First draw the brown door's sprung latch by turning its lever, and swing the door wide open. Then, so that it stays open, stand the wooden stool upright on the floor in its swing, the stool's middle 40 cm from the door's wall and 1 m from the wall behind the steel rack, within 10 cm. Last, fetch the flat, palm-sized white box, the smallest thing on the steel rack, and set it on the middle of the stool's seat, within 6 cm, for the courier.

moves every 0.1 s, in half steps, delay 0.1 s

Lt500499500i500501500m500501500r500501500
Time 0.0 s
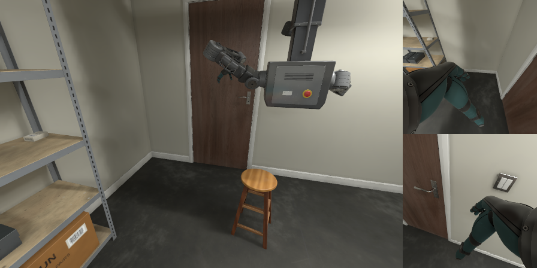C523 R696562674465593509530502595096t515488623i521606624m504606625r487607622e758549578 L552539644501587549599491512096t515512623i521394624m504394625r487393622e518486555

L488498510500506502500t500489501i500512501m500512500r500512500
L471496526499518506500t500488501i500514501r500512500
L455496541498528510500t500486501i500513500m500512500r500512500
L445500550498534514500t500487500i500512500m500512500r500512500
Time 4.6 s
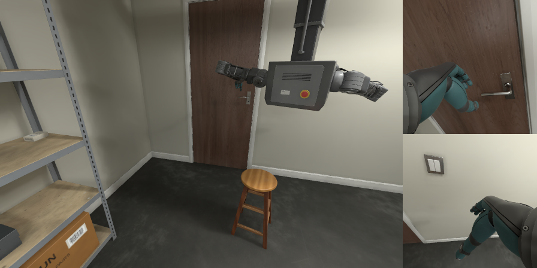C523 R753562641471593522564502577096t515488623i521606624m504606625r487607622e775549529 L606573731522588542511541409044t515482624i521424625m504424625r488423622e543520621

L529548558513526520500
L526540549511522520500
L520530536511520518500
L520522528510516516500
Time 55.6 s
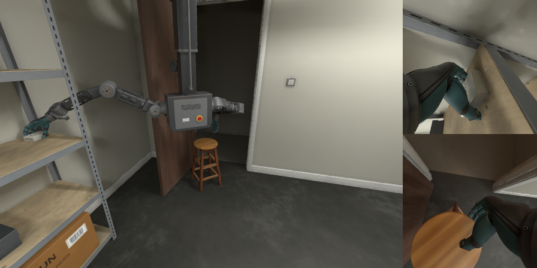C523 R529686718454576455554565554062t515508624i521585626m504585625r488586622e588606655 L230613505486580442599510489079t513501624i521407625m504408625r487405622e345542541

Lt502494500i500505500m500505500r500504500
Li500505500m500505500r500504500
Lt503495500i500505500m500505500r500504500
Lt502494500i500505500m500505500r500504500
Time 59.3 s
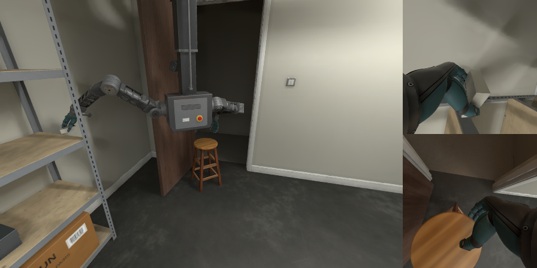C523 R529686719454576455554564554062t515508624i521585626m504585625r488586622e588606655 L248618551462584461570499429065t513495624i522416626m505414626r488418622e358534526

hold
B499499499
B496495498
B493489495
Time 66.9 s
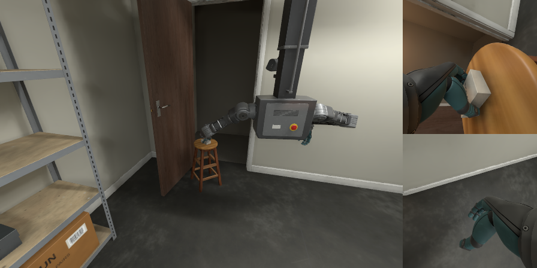C523 R745686636439576480572564526062t515508624i521585626m504585625r488586622e771606553 L512710694468580551424511436065t513495624i521416625m504414625r487418621e514632577

hold
L500508498t500492500i500504500m500502500
Lt500499500i501500500m500500501r500500501
Lt500502500i500498500m500498500r500498500
Lt500504500i500496500m500496500r500495500
Lt501510500i500488500m500489499r501489500
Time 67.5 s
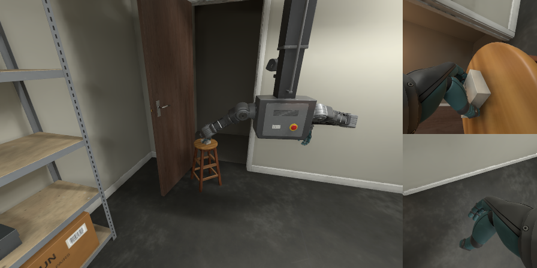C523 R745686636439576480572565526062t515508624i521585626m504585625r488586622e771606553 L512711694468580551424511436069t513497624i521413625m504412626r487418621e515632577

Lt502513500i500487500m500489500r501481500
Lt504512499i500491500r501480499
Lt505508499r501488499
L501486496t506504499r500499500
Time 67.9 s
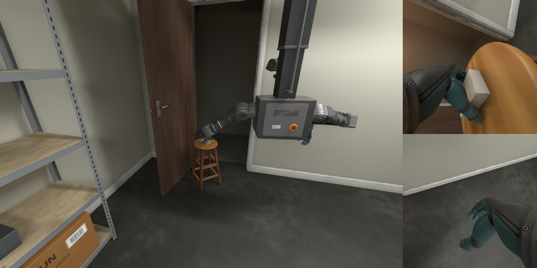C523 R745686636439576480572564526062t515508624i521585626m504585625r488586622e771606553 L512711694468580550424510436093t511508624i521400625m504401626r488399621e515632577

L503458492500500500500t506502500i500501500r500504501
L506428487t503499501r500504501e438424484
L509410481t499495501e430398484
L511404473500500500500t498494501r500501500e436390481
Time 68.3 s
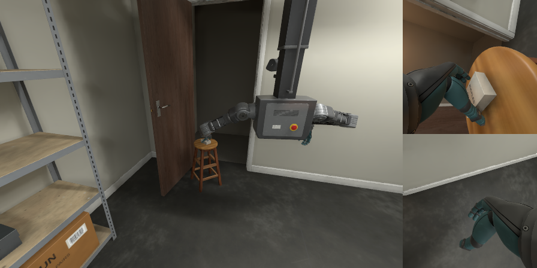C523 R745686635439576480572564525062t515508624i521585626m504585625r488586622e771606553 L513702692468580550424510436096t517511623i521401625m504401626r488399622e505619575

L516404466t498495501e450408471
L518406463e460424461
L518412464
L515414470
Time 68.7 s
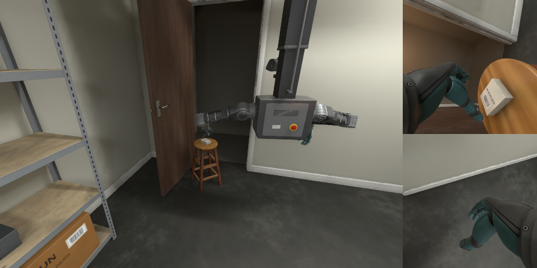C523 R745686636439576480572565526062t515508624i521585626m504585625r488586622e771606553 L515686686468580550424509436090t515506625i521401625m504401626r488400622e497606570

L512424474
L512436478
L509452481
L508466487
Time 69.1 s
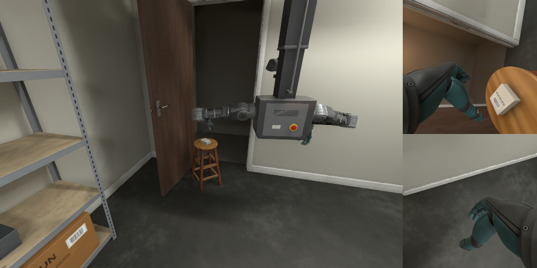C523 R745686636439576480572565526062t515508624i521585626m504585625r488586622e771606553 L518669680468580550424510436090t515505625i521401625m504401626r488400622e493592563

L503480494
hold
L500500500
hold
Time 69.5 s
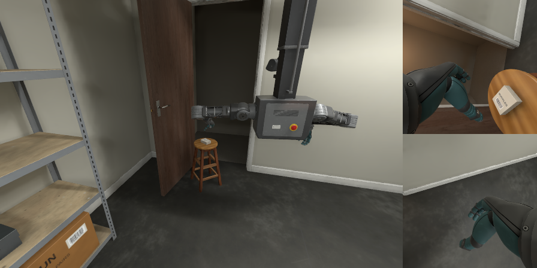C523 R745686636439576480572565526062t515508624i521585626m504585625r488586622e771606553 L519665679468580550424510436090t515505625i521401625m504401626r488400622e492590562

hold
hold
hold
hold
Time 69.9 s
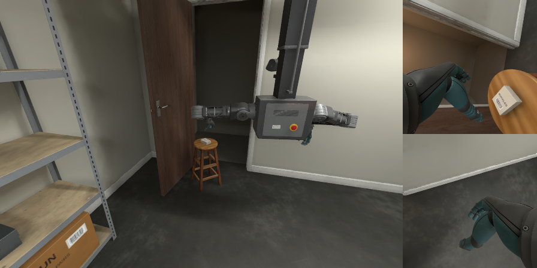C523 R745686636439576480572564526062t515508624i521585626m504585625r488586622e771606553 L519666679468580550424510436090t515505625i521401625m504401626r488400622e492590562

hold
hold
hold
hold
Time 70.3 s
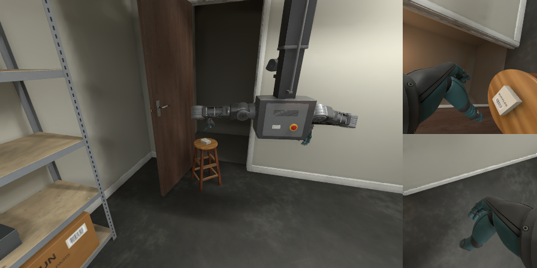C523 R745686636439576480572564526062t515508624i521585626m504585625r488586622e771606553 L519666679468580550424510436090t515505625i521401625m504401626r488400622e492590562

done
